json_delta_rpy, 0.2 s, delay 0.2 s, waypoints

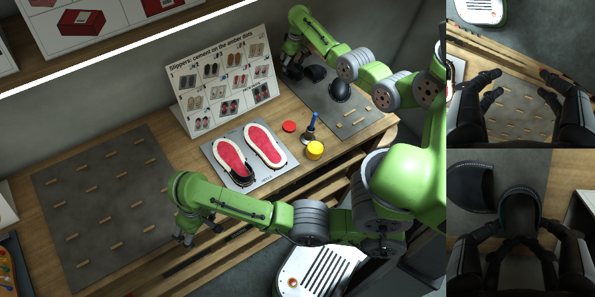R 607 -445 55, 0 0 -100, 28 96 0, 53, tips 19 -34 146, 18 34 146, -18 5 147, -18 -5 147. L 437 391 184, 0 0 -100, 0 100 0, 62, tips 19 39 147, 18 -39 147, -18 -39 146, -18 39 147. Base. Camera 144 650 1192, 33 -44 -84, -81 -59 0

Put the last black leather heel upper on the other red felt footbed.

{"right": {"position": {"x": -5.9, "y": 8.1, "z": 40.0}, "rotation": {"roll": -0.1, "pitch": -0.2, "yaw": -0.8}, "grip": 0.30, "thumb": {"thumb_x": -0.2, "thumb_y": 14.4, "thumb_z": -2.9}, "index": {"index_x": 0.0, "index_y": -21.0, "index_z": -5.0}, "middle": {"middle_x": 0.0, "middle_y": -20.1, "middle_z": -10.8}, "ring": {"ring_x": 0.0, "ring_y": 20.7, "ring_z": -10.7}}, "left": {"position": {"x": 0.0, "y": 0.5, "z": 0.1}, "rotation": {"roll": 0.0, "pitch": 0.2, "yaw": 0.8}, "thumb": {"thumb_x": 0.0, "thumb_y": 0.1, "thumb_z": 0.0}, "index": {"index_x": 0.0, "index_y": 0.2, "index_z": 0.2}, "middle": {"middle_x": 0.0, "middle_y": 0.3, "middle_z": 0.0}, "ring": {"ring_x": 0.0, "ring_y": 1.3, "ring_z": 0.6}}, "base": {"forward": 0.0, "left": -0.5, "turn_left": 0.1}}
